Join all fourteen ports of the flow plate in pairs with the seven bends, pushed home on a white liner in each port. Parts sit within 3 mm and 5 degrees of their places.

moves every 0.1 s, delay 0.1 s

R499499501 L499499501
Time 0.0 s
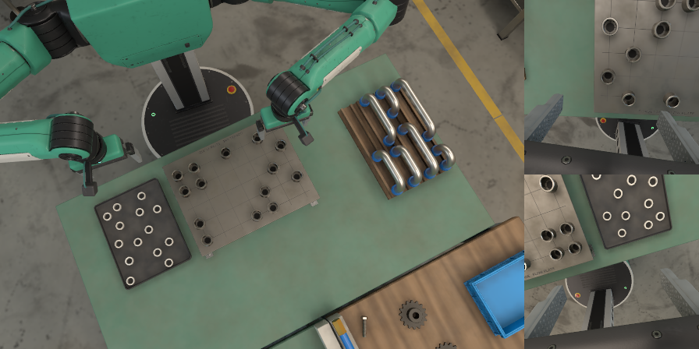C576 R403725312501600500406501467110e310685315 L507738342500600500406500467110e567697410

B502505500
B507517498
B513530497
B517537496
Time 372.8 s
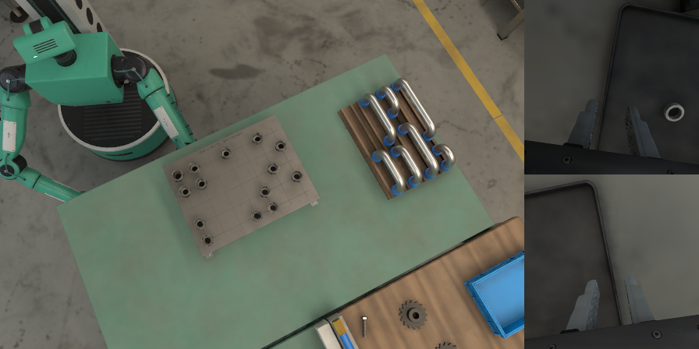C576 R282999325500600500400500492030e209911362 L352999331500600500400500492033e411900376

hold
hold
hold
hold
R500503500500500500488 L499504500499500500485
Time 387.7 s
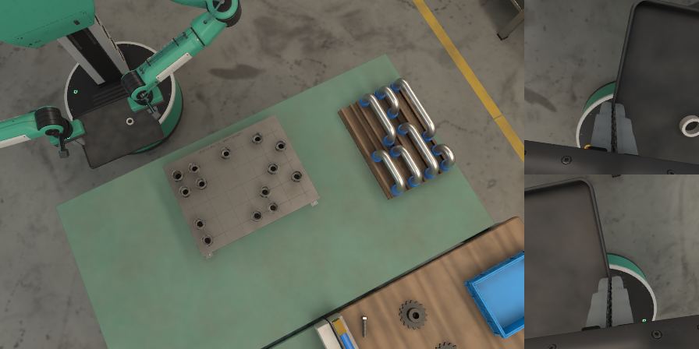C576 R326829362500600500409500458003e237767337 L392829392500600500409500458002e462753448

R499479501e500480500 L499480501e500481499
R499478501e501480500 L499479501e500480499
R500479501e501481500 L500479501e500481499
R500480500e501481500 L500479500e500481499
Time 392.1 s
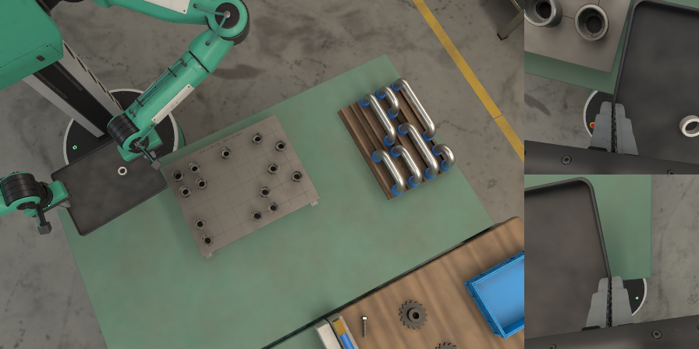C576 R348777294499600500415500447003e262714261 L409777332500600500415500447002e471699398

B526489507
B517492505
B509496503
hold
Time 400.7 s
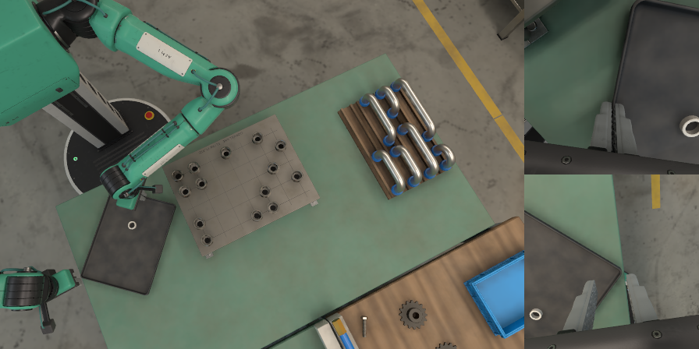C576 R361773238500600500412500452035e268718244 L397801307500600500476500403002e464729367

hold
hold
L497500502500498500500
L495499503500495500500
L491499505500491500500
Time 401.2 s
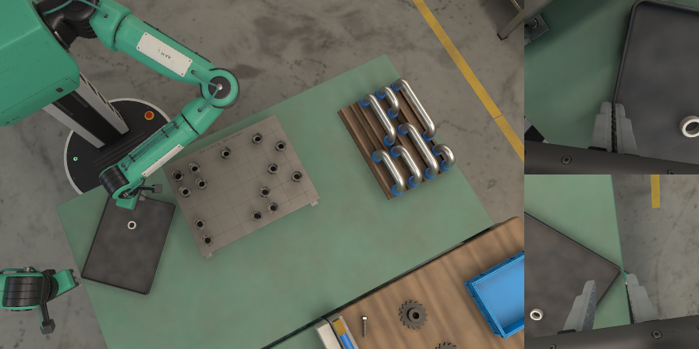C576 R361773238500600500412500452035e268718244 L396801307500600500478500403002e464730367

L488499506500488500500
L484499507500485500500
L483499506500483500500
L483498505500482500500
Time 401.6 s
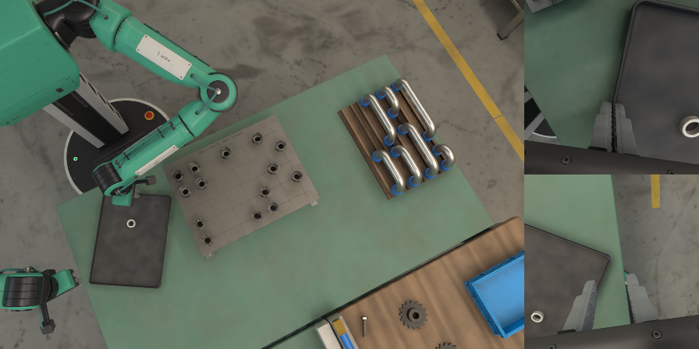C576 R361773238500600500412500452035e268718244 L390801309501600500498500400002e463732365

L484498505500482501500e494506493
L485499504500482501500e493505492
L487499503500482501500
L490499503500485501500
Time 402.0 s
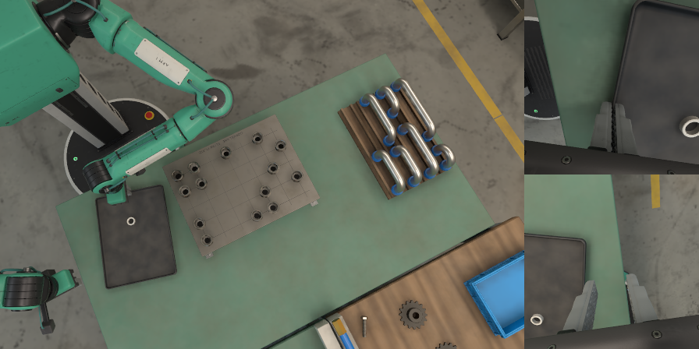C576 R361773238500600500412500452035e268718244 L384801310500600500526500403002e460735362

L491499502500488501500e490536507
L494498501500490501500e485557516
L498500502500493500500e485550516
L499500501500496500500e488531510
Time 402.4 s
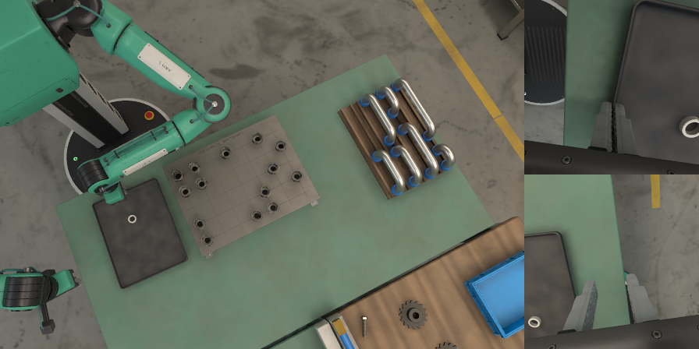C576 R361773238500600500412500452035e268719244 L381800311500600500543500410003e456749364

L499501501500498500519e492518506
Le496509504
hold
hold
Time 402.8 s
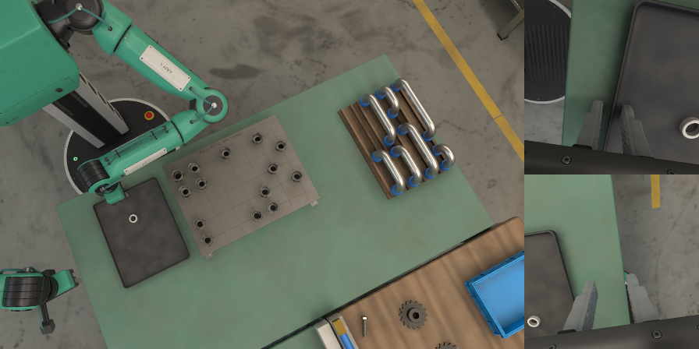C576 R361773238500600500412500452035e268718244 L381801311500600500545500411022e452759368

hold
L500494501
L500486501
L500478501
L500474501e498499495
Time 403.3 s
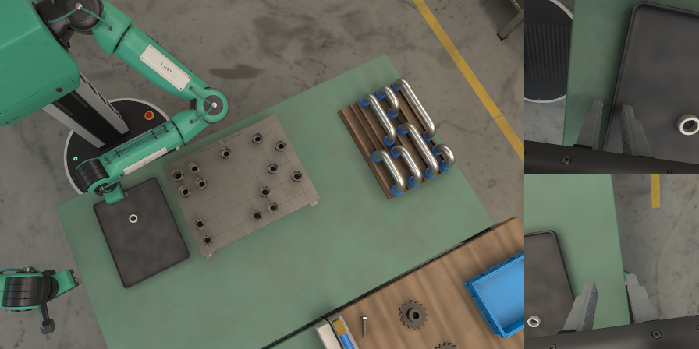C576 R361773238500600500412500452035e268718244 L381798311500600500545500411022e452758367

L500480501e496504497
L499492501
hold
hold
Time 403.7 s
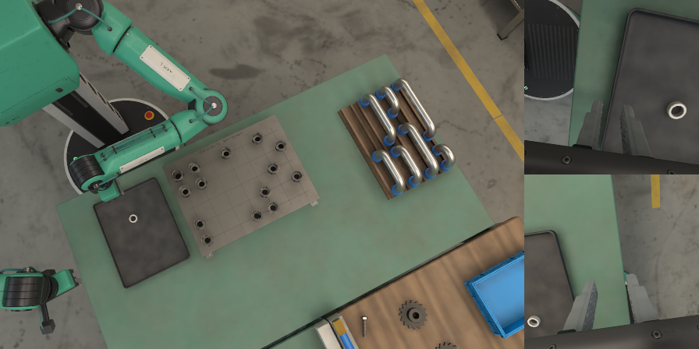C576 R361773238500600500412500452035e268718244 L381790311500600500545500411022e452758366

hold
hold
hold
L501499502
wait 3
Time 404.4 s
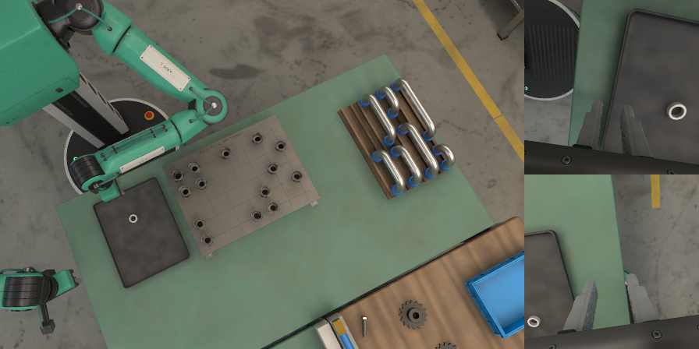C576 R361773238500600500412500452035e268718244 L381791311500600500545500411022e452758366

R492496504 L500492501500503500520
R483493508 L501482501500506500500
R469488513500499500500 L503467502499510500500e510473491
R458485518500498500500 L505455503500515500500e518449487
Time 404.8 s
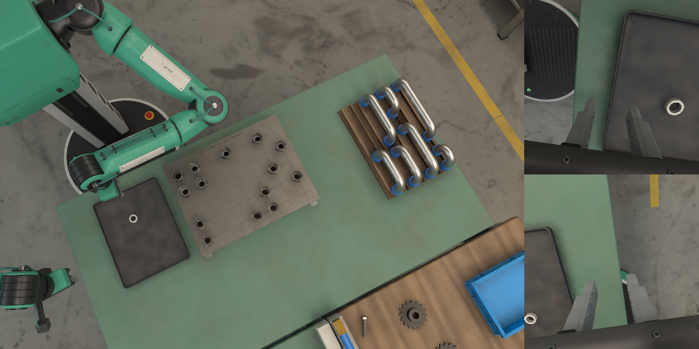C576 R357772240500600500412500452035e264718244 L381787311500600500541500409042e452756365

R452482520500497500500 L509452505500518500500e523433491
R451482521500497500500 L514455508500518500500e522440501
R451482521 L524466515500518500500e524453519
R452482521501498501500 L534476521500518500500e526463535
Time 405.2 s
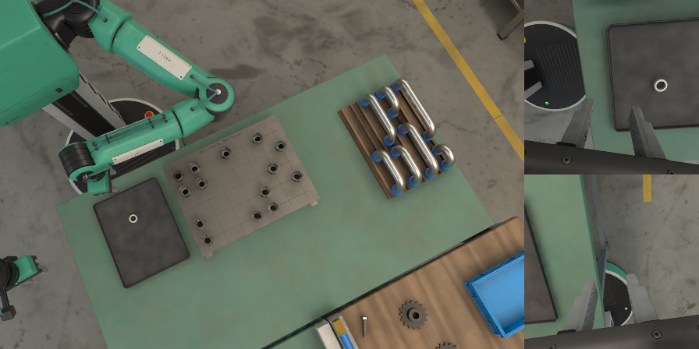C576 R337765247501600499414500449035e244715247 L385768313500600500518500402042e461732362

R453482521501497501500 L542484525500518500500e526476547
R455483520 L545489528500518501500
R465486515500498500500 L546492528500518500500
R478491510 L546492528500518500500
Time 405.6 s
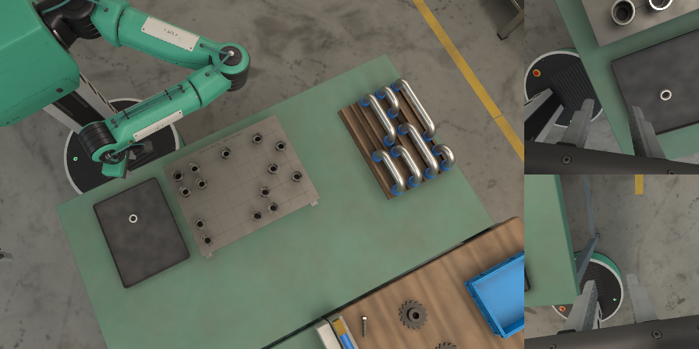C576 R317758255500600500415500447035e224712256 L402760323500600499490499401042e472720382

R490496505 L546493528501518500500
L546493528501518499500
L546492527500518499500
R499499501 L546492528500518500500
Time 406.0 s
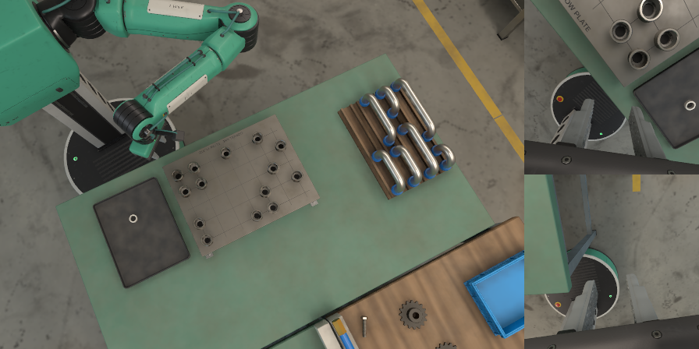C576 R311756258501600500416500445035e218711259 L422757335500600500463500407042e477718408

L545492528500518500500e496490555
L545492528500518499500e493489551
L545492528500518499500
L545492528500518500500
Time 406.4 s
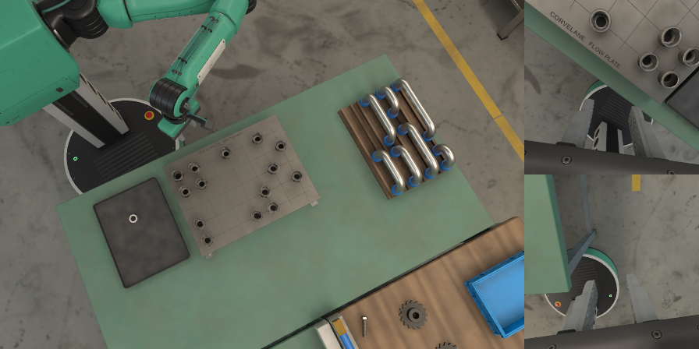C576 R311755258500600500416500445035e218711259 L442753348500600499439499420042e475714433

L544492527500517500500
L541493525500516499500
L531494519500513499500
L519496512500508499500
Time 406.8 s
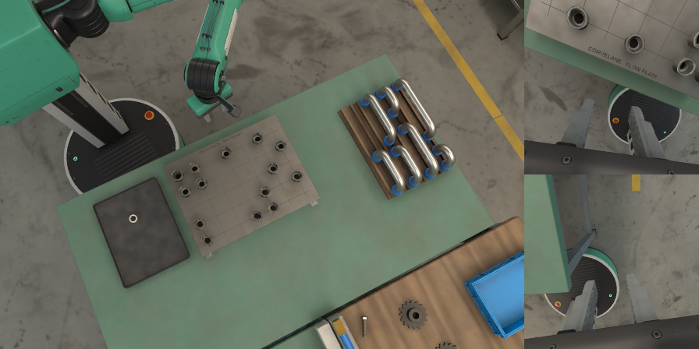C576 R311755258500600500416500445035e218711259 L461750360499600499421499439042e469711451

L508498506501504499500
L502499502
hold
hold
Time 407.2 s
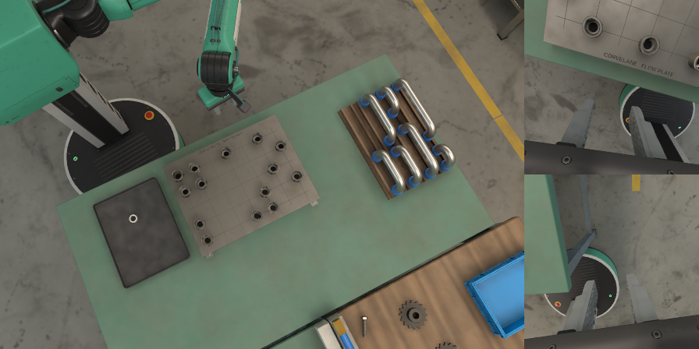C576 R311755258500600500416500445035e218711259 L466750363500600500416500445042e468710454

hold
hold
L499499500
L498498500
hold
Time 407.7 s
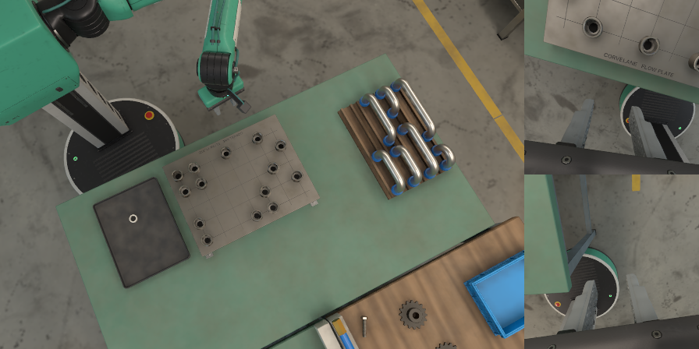C576 R311755258500600500416500445035e218711259 L466749363500600500416500445042e468710454

hold
hold
B500503499
B501511496
B501524491
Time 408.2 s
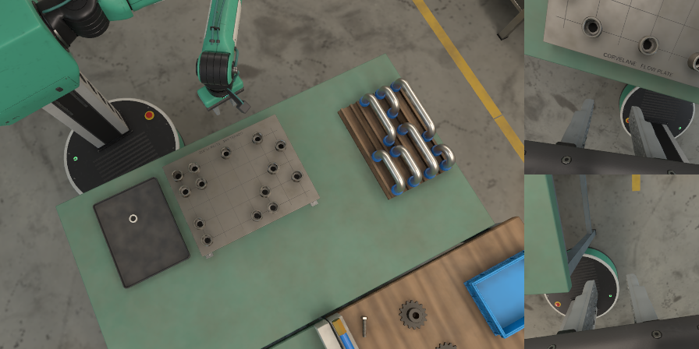C576 R311756258500600500416500445035e218711260 L466749363500600500416500445042e468710454

B502536487
B503546483
R502498503 B503554480
B503559478
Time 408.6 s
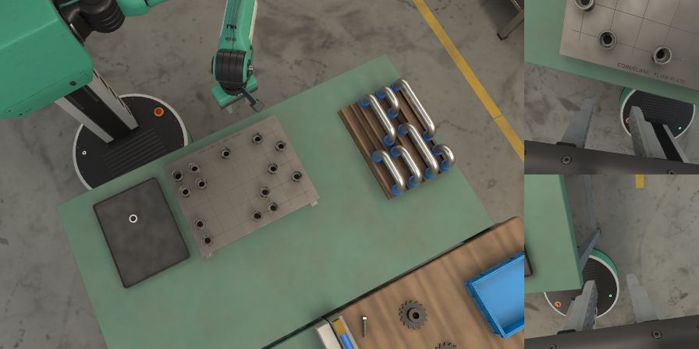C576 R318755266501600500414500449035e226711270 L478749364500600500414500448042e483710455

B504562477
B504563477
L500500500 B504561478
B504556479
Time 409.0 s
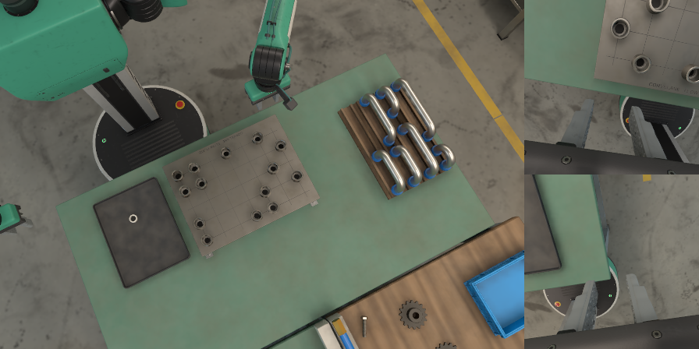C576 R333755279500600500411500455035e241711290 L499749366500600500411500454042e511710456

B503549482
B502539485
B502528489
B501516494
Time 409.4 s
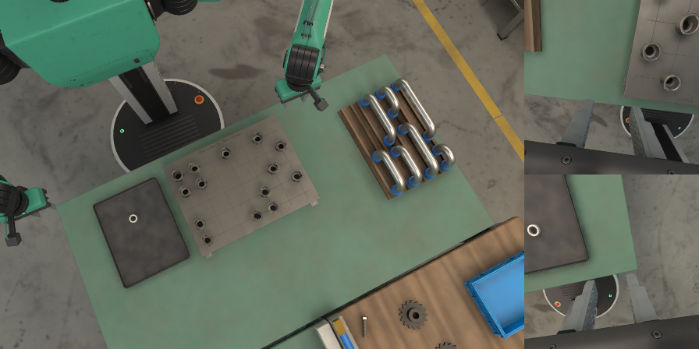C576 R347755289500600500408500460035e254711305 L517750367500600500409500459042e533710456

B500508498
B502511498
B504523494
B506537490
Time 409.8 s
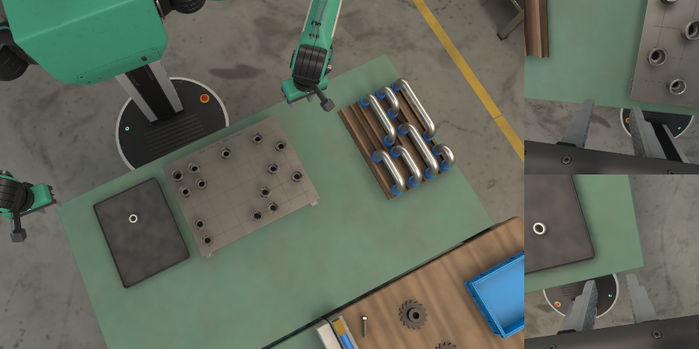C576 R349756291501600500408500461035e258711309 L520749366500600500408500461042e539710456

R507498503500500501500 B507547488
B509555487
B510559486
B510560485
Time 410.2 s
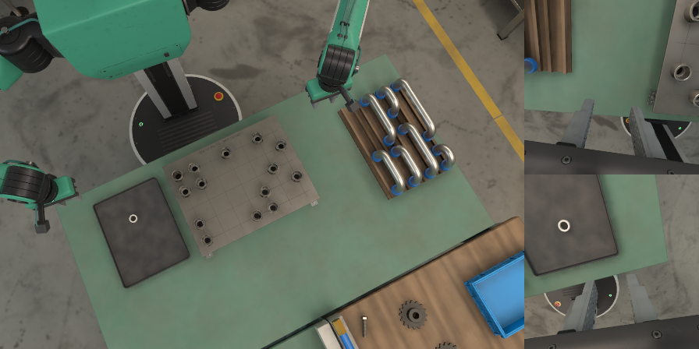C576 R365755297500600500407500464035e274711317 L539750366500600500407500464042e559710455

B509557486
B508551487
B507542489
B505532492
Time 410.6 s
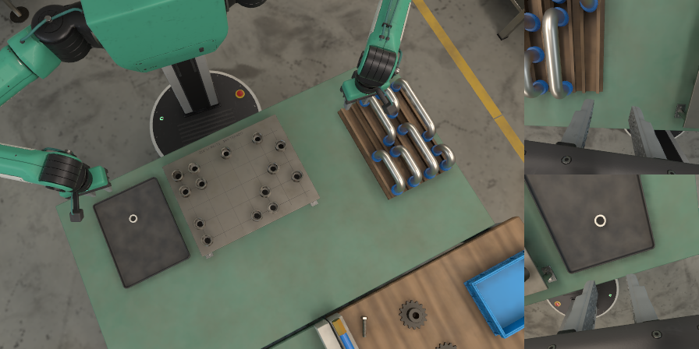C576 R384755303500600500405500468035e294711328 L561750365500600500405500468042e585710453

B503519496
hold
hold
hold
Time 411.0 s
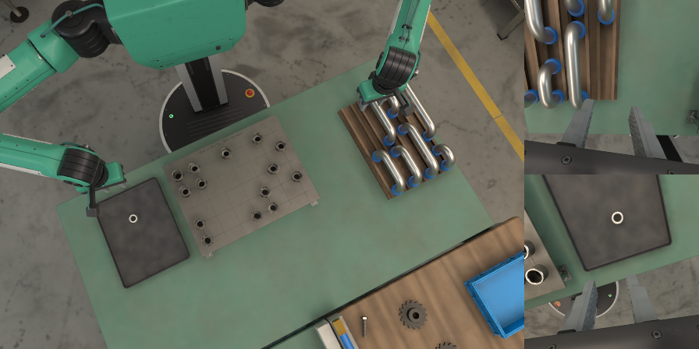C576 R391755305500600500405500470035e302711331 L569750364500600500405500469042e595710451

hold
hold
hold
hold
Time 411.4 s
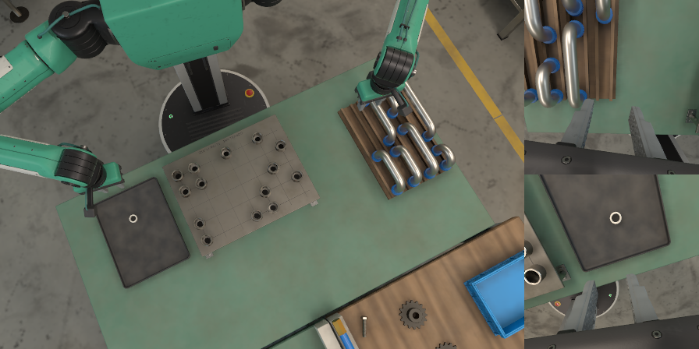C576 R391756305500600500405500470035e302711331 L568749364500600500405500469042e594710452

hold
hold
hold
R500507498500499500500
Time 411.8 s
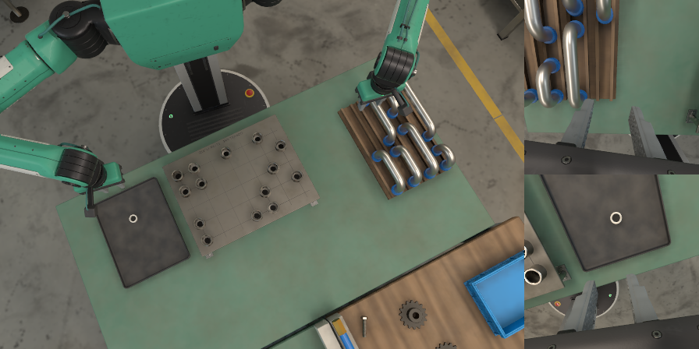C576 R391756305500600500405500470035e302711331 L568749364500600500405500469042e595710452

R499517494500498500500
R499530488500497500500
R498541483500495500500
R498548481500494500500
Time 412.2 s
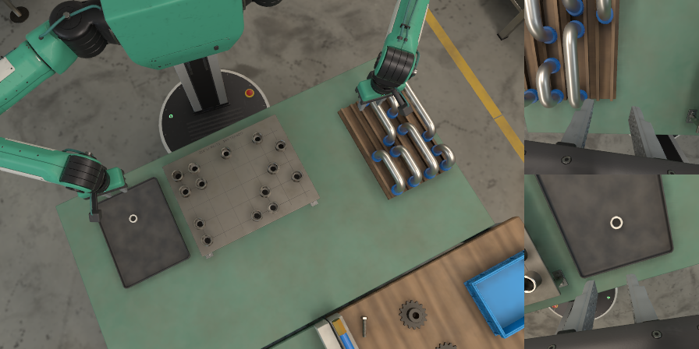C576 R391763302500600500406500467035e302713330 L568749364500600500405500469042e594710452

R499549480500494500500
R499548481499494500500
R498545482499494499500e508512494
R499535487499496499500
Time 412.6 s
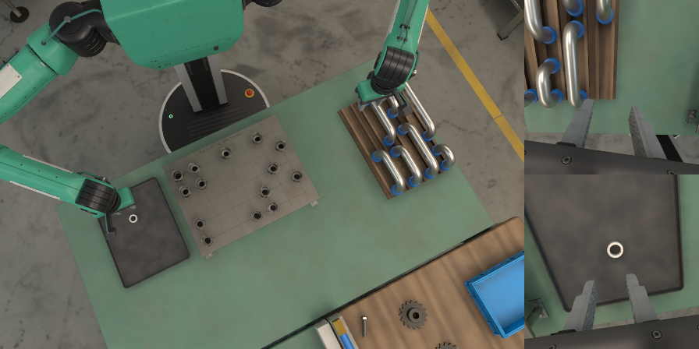C576 R390785293499600501409500459035e305720328 L568749364500600500405500469042e594710452

R499522492499498500500
R499510497
hold
hold
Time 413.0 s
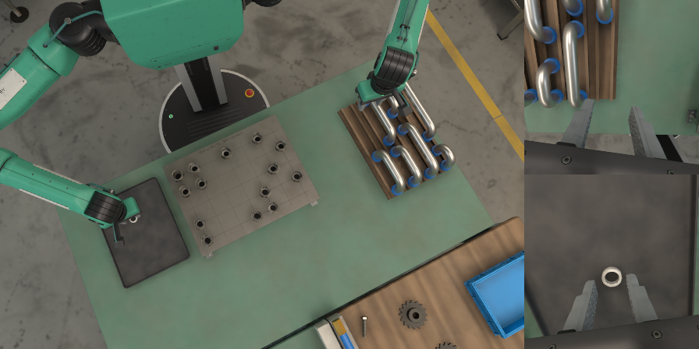C576 R390796289500600500411500455035e307723327 L568749364500600500405500469042e594710452

R499504501
R499508501
R499509501
R500507501
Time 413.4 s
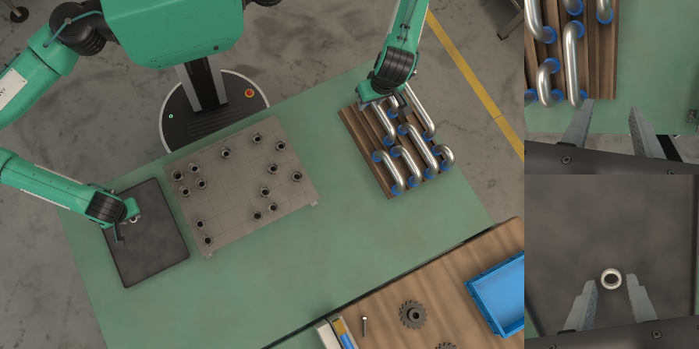C576 R390798289500600500411500455035e307724327 L568749364500600500405500469042e594710452

R500504501
hold
R499500501
R499500501500500500484
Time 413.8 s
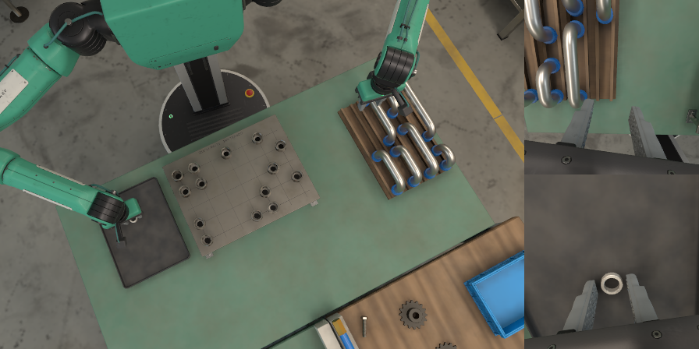C576 R390800289500600500411500455035e307725327 L568749364500600500405500469042e594710452

hold
hold
hold
R500498501
R501492502500500500494
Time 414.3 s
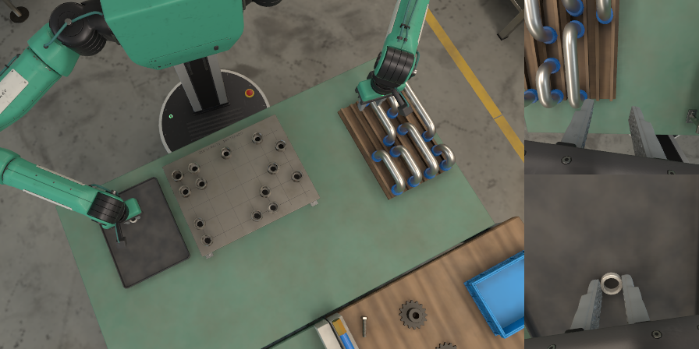C576 R390800289500600500411500455024e307725327 L568749364500600500405500469042e594710452

R503485503
R509478509
R517474516
R526474522
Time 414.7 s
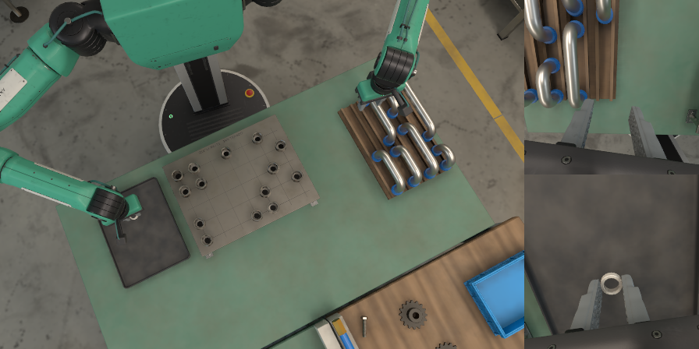C576 R393793292500600500411500455024e307723326 L568749364500600500405500469042e594710452

R531475526
R533477528e521496481
R533478529
R534480530
